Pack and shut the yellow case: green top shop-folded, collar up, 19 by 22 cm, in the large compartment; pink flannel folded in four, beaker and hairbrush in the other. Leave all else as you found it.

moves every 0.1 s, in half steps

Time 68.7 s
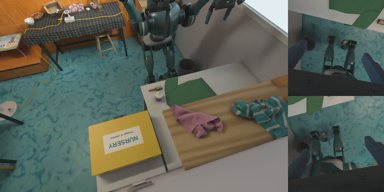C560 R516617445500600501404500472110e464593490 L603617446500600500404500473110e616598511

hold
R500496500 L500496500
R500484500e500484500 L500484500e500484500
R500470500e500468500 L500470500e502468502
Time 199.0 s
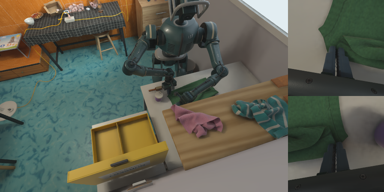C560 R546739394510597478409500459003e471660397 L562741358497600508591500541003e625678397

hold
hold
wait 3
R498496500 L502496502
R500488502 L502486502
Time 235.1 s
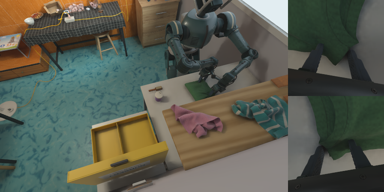C560 R622740427494599491409491459050e561661400 L637740392490599501591509541050e698684442

R498502500494500517500 L500504500494500515500
R496504499496500513500 L495502497496500511500
R493504497 L487504494
Le495496495
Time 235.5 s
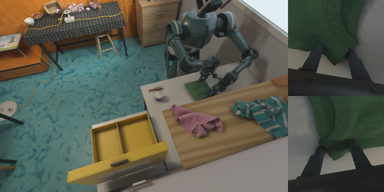C560 R622739427487598489410483460050e566661401 L636740392483599498590516541051e701685444

R493506497498500500497e500496500
R493504497498500502490e502492500
R493504497500500502490 L494504499500500502460
R498504498500500502490 L496504499500500502460
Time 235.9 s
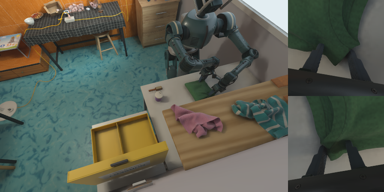C560 R622740426487598488410483460038e566660401 L635740392483599498590516541044e700685444

R498504498500500500490 L498504498498500502460
R500504500500500500490 L502504500500500502490
R500504500500500500490 L502504502500500500490
R500504502500500500490 L502504500500500500490
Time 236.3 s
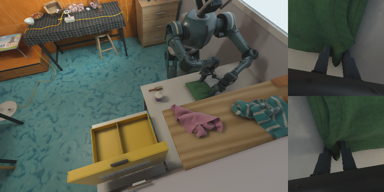C560 R621739426486598488410482460020e566660401 L635740392482598497590518540021e700685444

R500504502502500500490 L502506500500500500490
R502506502502498500493 L502506500502500498493
R500506500502500500494 L504506499502500498494
hold
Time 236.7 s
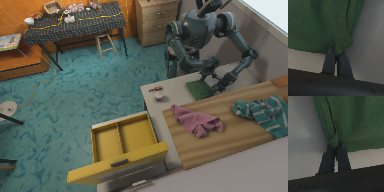C560 R621739426486598488410482460008e566660401 L635740391482598498590518540007e700685444

hold
hold
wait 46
R500498500 L502496500
R498486500 L502484500
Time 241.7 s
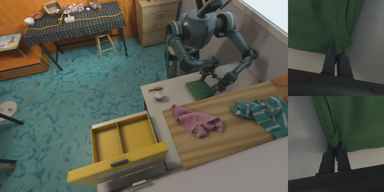C560 R621738426486598488410482460007e566659401 L635739392482598498590517540006e700685444

R496478499 L500476498
R496472499 L496470499
R493466497 L493466497
R491464495 L491464495
